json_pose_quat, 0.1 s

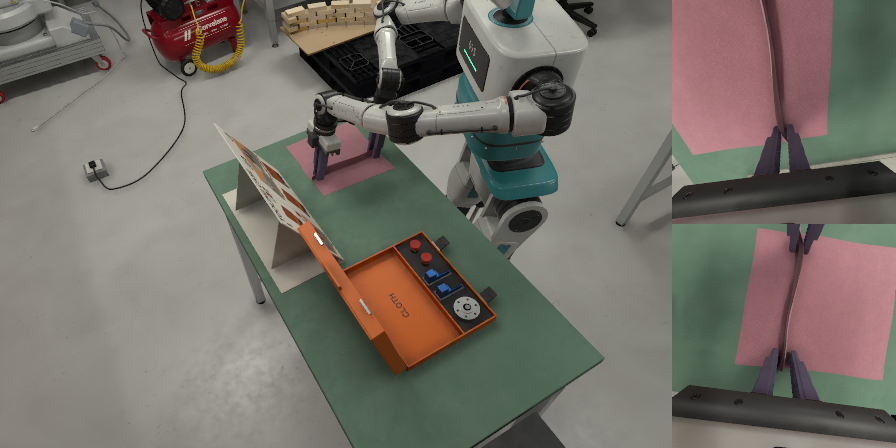R 366 -129 16, 18 7 -98, 35 -94 0, 21. L 553 -58 15, 19 7 -98, -36 93 0, 12. Base. Camera 577 1035 1087, -4 -64 -77, -99 12 -5
{"right": {"position": [0.366, -0.129, 0.016], "rotation": [0.018, -0.979, -0.179, -0.097], "gripper": 0.021}, "left": {"position": [0.553, -0.058, 0.015], "rotation": [0.098, -0.183, 0.978, 0.016], "gripper": 0.012}, "base": [0.000, 0.000, 0.000]}

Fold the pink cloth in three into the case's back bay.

{"right": {"position": [0.365, -0.129, 0.012], "gripper": 0.011}, "left": {"position": [0.553, -0.057, 0.011], "rotation": [0.093, -0.183, 0.978, 0.016], "gripper": 0.006}}
